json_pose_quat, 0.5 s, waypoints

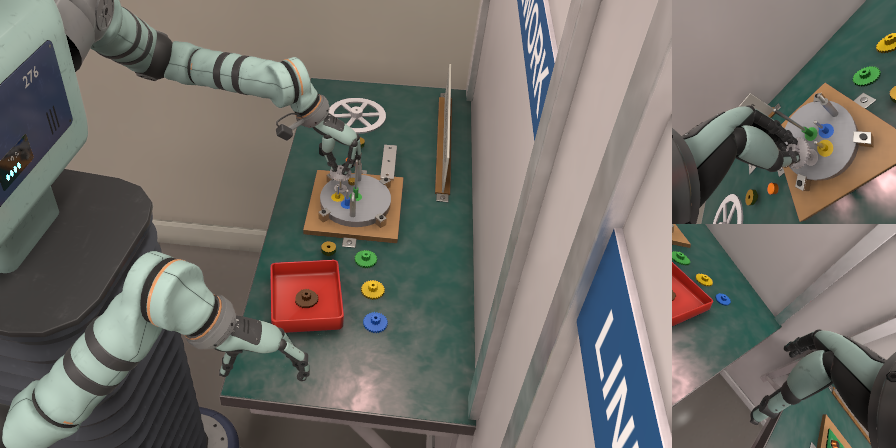R 408 -114 163, 0 0 -100, 96 26 0, 81, tips 13 -10 103, 18 89 104, 3 90 105. L 392 409 81, 0 0 -100, -99 -17 0, 5, tips 13 -29 105, 21 -47 106, 5 -46 105. Base. Camera 614 -592 928, -16 70 -70, 97 23 1
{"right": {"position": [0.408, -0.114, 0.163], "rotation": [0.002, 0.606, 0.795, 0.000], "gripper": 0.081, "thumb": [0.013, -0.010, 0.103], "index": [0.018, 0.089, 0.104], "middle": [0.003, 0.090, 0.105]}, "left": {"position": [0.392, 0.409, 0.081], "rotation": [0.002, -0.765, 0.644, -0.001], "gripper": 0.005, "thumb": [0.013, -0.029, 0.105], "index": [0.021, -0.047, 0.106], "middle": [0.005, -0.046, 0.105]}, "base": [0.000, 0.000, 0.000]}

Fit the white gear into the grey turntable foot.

{"right": {"position": [0.408, -0.115, 0.163]}, "left": {"position": [0.392, 0.409, 0.075], "rotation": [0.004, -0.766, 0.643, -0.001], "gripper": 0.000, "thumb": [0.015, -0.042, 0.101], "index": [0.019, -0.038, 0.103], "middle": [0.005, -0.041, 0.103]}}
